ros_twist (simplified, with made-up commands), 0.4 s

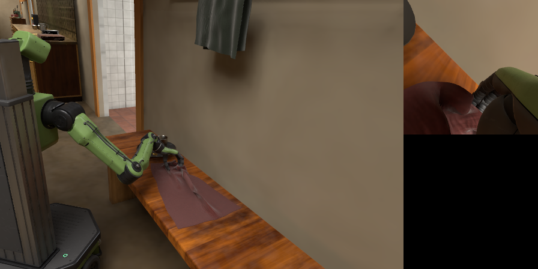R 462 -512 20, -7 -29 -96, 66 -73 17, 50, tips 13 14 124, 21 79 126, 4 79 126, -12 80 121. Camera -913 -887 796, 92 15 -37, 19 -98 7

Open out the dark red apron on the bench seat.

twist: {linear: {x: 0.000, y: 0.004, z: 0.062}, angular: {x: -0.04, y: 0.05, z: -0.03}}
gripper: {position: 0.057}
thumb: {thumb_x: 0.003, thumb_y: 0.002, thumb_z: 0.000}
index: {index_x: 0.000, index_y: 0.000, index_z: 0.000}
middle: {middle_x: 0.000, middle_y: 0.000, middle_z: 0.000}
ring: {ring_x: 0.000, ring_y: -0.004, ring_z: 0.000}
